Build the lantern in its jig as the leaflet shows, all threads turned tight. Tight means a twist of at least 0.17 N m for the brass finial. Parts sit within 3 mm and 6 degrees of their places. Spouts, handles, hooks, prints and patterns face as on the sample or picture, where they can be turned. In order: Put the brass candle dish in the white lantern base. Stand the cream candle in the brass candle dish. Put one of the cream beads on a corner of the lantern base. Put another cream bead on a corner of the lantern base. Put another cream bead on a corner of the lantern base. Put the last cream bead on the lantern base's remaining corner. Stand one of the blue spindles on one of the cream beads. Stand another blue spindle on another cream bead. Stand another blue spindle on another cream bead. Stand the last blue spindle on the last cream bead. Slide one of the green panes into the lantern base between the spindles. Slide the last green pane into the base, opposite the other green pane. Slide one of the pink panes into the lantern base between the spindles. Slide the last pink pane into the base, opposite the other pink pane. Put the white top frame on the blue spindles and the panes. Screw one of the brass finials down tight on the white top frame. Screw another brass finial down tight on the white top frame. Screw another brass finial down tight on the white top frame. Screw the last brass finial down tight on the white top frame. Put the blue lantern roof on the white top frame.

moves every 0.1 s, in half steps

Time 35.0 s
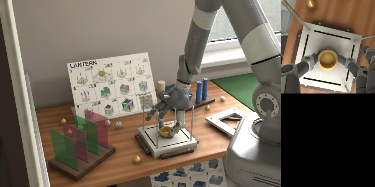C526 R524682545469594485449497586047t500463675i530595676m500534678r470599675e561530511

R500506500
R500506500
hold
hold
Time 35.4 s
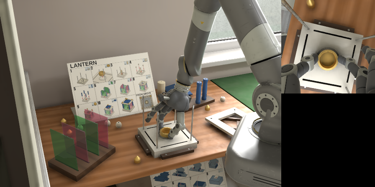C526 R524683545469594485449496586047t500463675i530595676m500534678r470599675e561531512

hold
Rt500514496m500477493
R500498500t500505499m500492498
Rt500499500m500501500
R500500500t500498500m500502500
Rt500497500m500503500
Rt500496500m500503500
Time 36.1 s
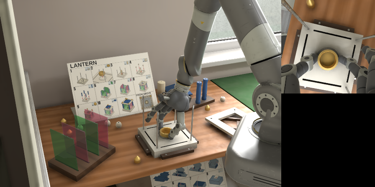C526 R524683545469594485449496586053t500461675i530595676m500537678r470599675e561531512

Rt500487500i500514493m500512500r500512492
Rt500486500i500520489m500514500r500519488
Rt500489500i500522486r500520487
Ri500516489m500506500r500515489
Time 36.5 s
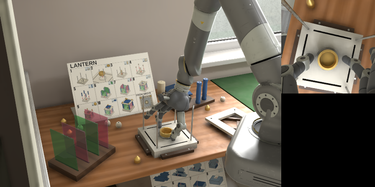C526 R524683545469594486449496586077t500449676i530612667m500549678r470616665e561531512

Ri500512491
R500498500i500507494r500505496
R500490500i500503497r500503497
R500476500i500501499
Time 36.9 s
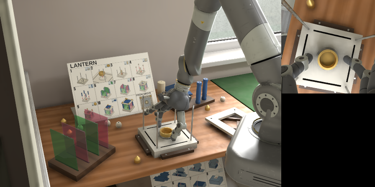C526 R524683545469594486449496586081t500447676i530623659m500551678r470622659e561530511

R500454500r500503497
R500438498r500504496
R500432500i500504496
R500436500
